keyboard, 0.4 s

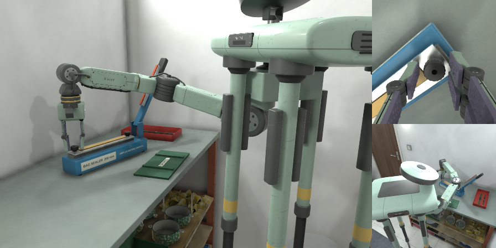R -390 331 1032, 0 100 0, -97 0 -25, 36. Base. Camera 436, 0 24 97, 100 -1 0

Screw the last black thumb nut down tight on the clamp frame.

> q42 x19
